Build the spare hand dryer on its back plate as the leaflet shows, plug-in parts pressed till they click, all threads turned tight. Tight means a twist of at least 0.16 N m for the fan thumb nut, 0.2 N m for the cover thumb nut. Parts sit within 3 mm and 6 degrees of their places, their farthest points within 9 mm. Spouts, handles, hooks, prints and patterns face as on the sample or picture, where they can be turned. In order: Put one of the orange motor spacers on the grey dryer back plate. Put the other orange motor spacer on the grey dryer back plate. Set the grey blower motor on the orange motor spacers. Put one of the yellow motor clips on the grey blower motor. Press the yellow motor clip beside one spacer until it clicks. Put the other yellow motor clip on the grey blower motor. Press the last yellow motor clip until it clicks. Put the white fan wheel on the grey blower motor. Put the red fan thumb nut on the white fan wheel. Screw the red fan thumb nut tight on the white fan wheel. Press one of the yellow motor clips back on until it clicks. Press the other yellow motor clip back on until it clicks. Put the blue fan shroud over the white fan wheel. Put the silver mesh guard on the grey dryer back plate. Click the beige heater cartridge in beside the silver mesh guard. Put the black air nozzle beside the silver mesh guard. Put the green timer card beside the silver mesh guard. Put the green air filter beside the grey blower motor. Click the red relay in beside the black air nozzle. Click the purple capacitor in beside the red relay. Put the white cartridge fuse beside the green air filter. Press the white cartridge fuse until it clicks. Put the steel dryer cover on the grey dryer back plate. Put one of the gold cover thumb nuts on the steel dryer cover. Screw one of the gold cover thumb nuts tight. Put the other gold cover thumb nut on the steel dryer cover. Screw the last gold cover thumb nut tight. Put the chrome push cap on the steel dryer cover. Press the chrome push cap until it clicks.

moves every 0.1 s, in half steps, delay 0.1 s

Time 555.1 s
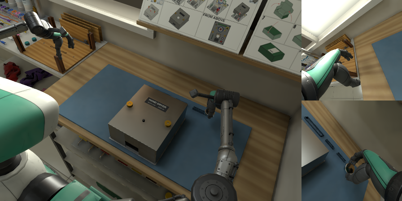C549 R567677389501600500522500598035t516522624i523572626m506572625r490543556l478541551e542630284 L410665463501600500472500404078t515500624i524406625m507406626r490460566l478461560e333625389

R403450476500484503500
R400456476499482501500
R396464475500482500500
R393472475500482500500
R393482475499482501500e498490480
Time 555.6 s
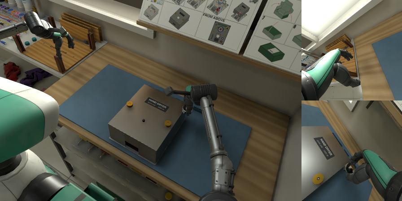C549 R540667383501600501507499600035t516522624i523572626m506572625r490543556l478541551e542627274 L409665463501600500472500404078t515500624i524406625m507406626r490460566l478461560e333625389

R390490474499480501500e498488486
R390496474499480501500
R390500474499482501500
R397504476499482501500
R409504479500484503500
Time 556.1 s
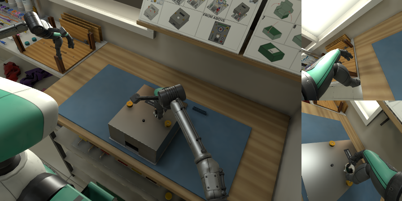C549 R512666376501600500491500600035t516522624i523572626m506572625r490543556l478541551e542625272 L409665463501600500472500404078t515500624i524406625m507406626r490460566l478461560e333624389

R433510484500488503500
R465520492
R489520497
R500512500
hold
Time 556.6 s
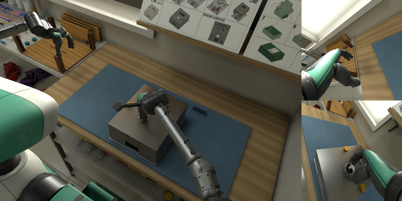C549 R503670374500600500485500599035t516522624i523572626m506572625r490543556l478541551e542626273 L410665463501600500472500404078t515500624i524406625m507406626r490460566l478461560e333624389

hold
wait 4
R499502496
R499506496
R500508497e497494500
R501506501
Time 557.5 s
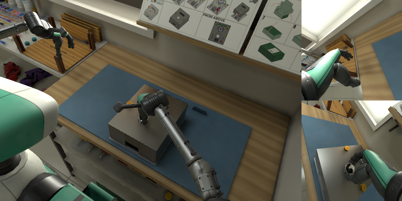C549 R503671374499600500485500599035t516522624i523572626m506572625r490543556l478541551e542626273 L409665463501600500472500404078t515500624i524406625m507406626r490460566l478461560e333625389

R501504501
R501504501
R500506500
hold
R499502499
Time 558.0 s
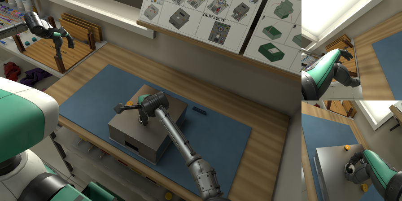C549 R503672374499600500486500599035t516522624i523572626m506572625r490543556l478541551e542626273 L409664463501600500472500404078t515500624i524406625m507406626r490460566l478461560e333625389

hold
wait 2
R500502500
R500504500
R500504500
hold
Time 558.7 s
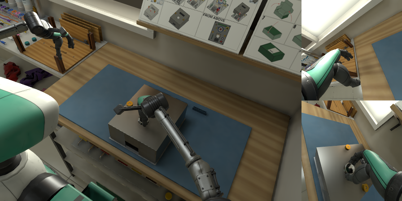C549 R503673374499600500486500599035t516522624i523572626m506572625r490543556l478541551e542626273 L409665463501600500472500404078t515500624i524406625m507406626r490460566l478461560e333625389

hold
Rt500507499i500496499m500496499
R500498500t500499500i500499500m500499500
Ri500501500m500501500
Rt500499500i500502500m500502500
Rt500499500i500503500m500503500
Rt500498500i500503500m500503500
Rt500495500i500505500m500505500r500500503l500500502
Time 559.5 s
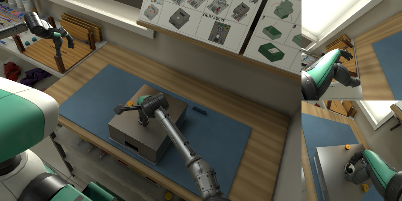C549 R503673374499600500486500599041t515519624i524575626m506575626r490543556l478541551e542626273 L409665463501600500472500404078t514500624i524406625m507406626r490460566l478461560e333625389

Rt500496500r500499504l500499503
Rr500498507l501498506
R500496497t500505500i500496500m500496500r500498508l501498507
R499480499t500506500i500495500m500495500
R499464501499500499500i500495500m500495500
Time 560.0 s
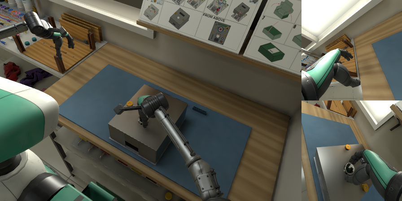C549 R503672374499600500486500599042t515519625i524576626m506576626r490540565l479539559e542626273 L410665463501600500472500404078t515500624i524406625m507406626r490460566l478461560e333625389

R498472513t500501500i500499500m500499500
R498490524t501514497i499493499m500493498r500500499l500500499
R496500531t500501500i500497500m500497500r500501500l500500501
R496502528t500512498i499493499m500493499r500500499l500500499
R497502517t499495501i501501500m500501501r500500501l500500501
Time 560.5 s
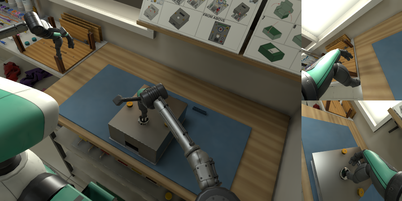C549 R503668380500600499485501599028t516526624i523570625m506570625r490541566l479539559e541623279 L409665463501600500472500404078t514500624i524406625m507406626r490460566l478461560e333625389

R498504504
R500506500
R501508499
R500510500
R500510500
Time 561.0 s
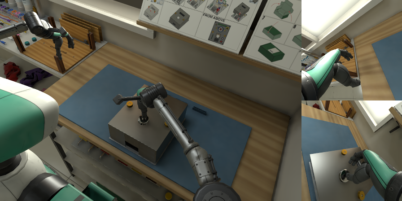C549 R503670380500600499485501599033t515523624i524571625m506571625r490540566l478539560e541623280 L409664463501600500472500404078t515500624i524406625m507406626r490460566l478461560e333625389

hold
hold
R499508499
R499514499t500499500
R500522500
R501530499t501499501
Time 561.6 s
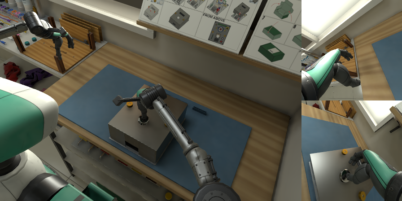C549 R502671380500600500486500599033t514522624i524571625m506571625r490540566l478539560e541624280 L409664462501600500472500404078t515500624i524406625m507406626r490460566l478461560e333625389

R501534499
R501538499
Rt503499501
hold
R504530499t504499502
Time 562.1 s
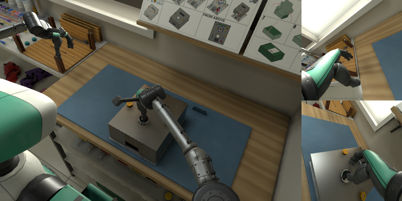C549 R502671380501600499485501599033t513523624i524571625m506571625r490540566l478539560e541624280 L409664462501600500472500404078t514500624i524406625m507406626r490460566l478461560e333625389

R504520499t505499502e502502490
R503510500
R503504500t505498501
R501502499t504498501
hold
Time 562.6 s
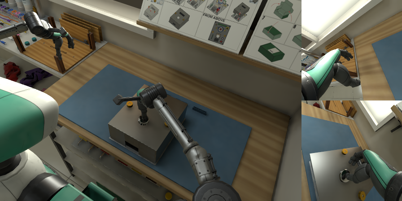C549 R503671381500600499485501599033t516523625i524571625m506571625r490540566l478539560e541623280 L409665463501600500472500404078t515500624i524406625m507406626r490460566l478461560e333625389

hold
Rt503498500
R499502499t502496500i500501500m500502500
R499494499t502490500i500507501m500507500
R497486497t502484499i500511500m500511500
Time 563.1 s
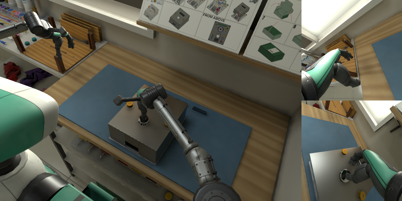C549 R503671380500600499485501599038t517520625i524573625m506573625r490540566l478539560e541623280 L409664463501600500472500404078t515500624i524406625m507406626r490460566l478461560e333624389

R500486489t499489499
R503494477t498496500
R505500470t497501500
R505500470t498502500
R503502480
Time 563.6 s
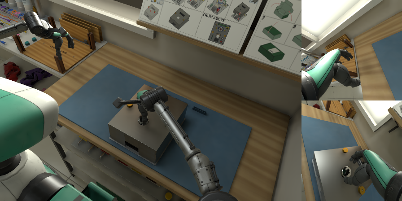C549 R503669375500600500486500599057t515510625i524582625m506582625r490540566l478539560e542625274 L409664463501600500472500404078t515500624i524406625m507406626r490460566l478461560e333624389

R500504492
R499512499
R499518501
R500520500
R500516500
